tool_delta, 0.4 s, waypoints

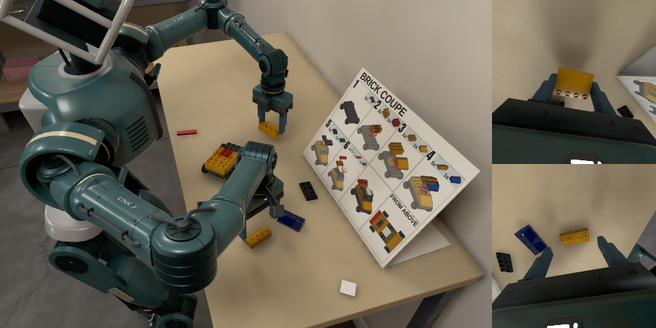R 23 742 583, 1 100 0, -78 1 -63, 86. L 71 731 946, 2 100 0, 78 -1 -63, 63. Base. Camera 1661, -1 69 73, 100 1 0

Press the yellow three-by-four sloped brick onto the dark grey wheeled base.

R500500500 L407461482501499483491 B500500500
